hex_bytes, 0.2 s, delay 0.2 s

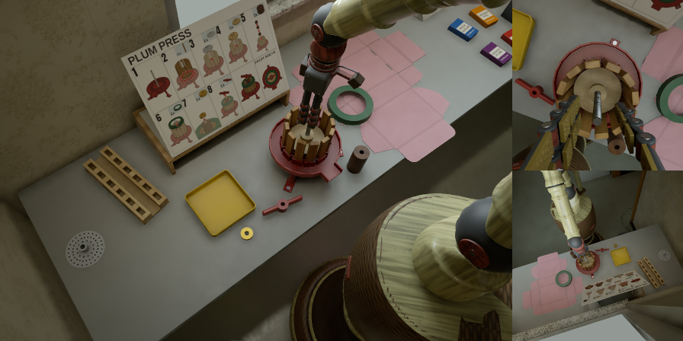R 161 821 605, 0 100 -1, 46 0 89, 48. Base. Camera 1831, 2 88 47, 100 -2 0

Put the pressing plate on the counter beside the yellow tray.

8007F7977800800800A3A800800800
